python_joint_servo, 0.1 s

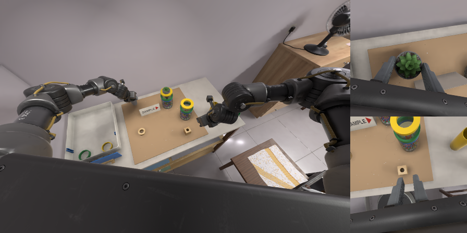R joints 84 25 -104 124 -64 -38 -32, 467 -95 1033, 38 25 -89, 55 -83 0, 20. L joints 65 42 -90 69 -40 -25 -67, 670 401 917, 48 6 -87, 13 -99 0, 56. Torso joints 904. Base. Head 7 57. Camera 119 9 1587, 54 6 -84, 12 -99 0
right.servo_j([1.459, 0.435, -1.822, 2.159, -1.125, -0.666, -0.559])
right.gripper.move(0.020)
left.servo_j([1.130, 0.736, -1.572, 1.206, -0.699, -0.438, -1.166])
left.gripper.move(0.056)
torso.move(0.904)
base.move(0.000, 0.000, 0.000)
head.move(0.119, 0.999)

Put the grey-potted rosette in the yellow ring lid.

right.servo_j([1.457, 0.435, -1.822, 2.157, -1.124, -0.666, -0.562])
left.servo_j([1.186, 0.726, -1.591, 1.336, -0.769, -0.465, -1.139])
left.gripper.move(0.049)
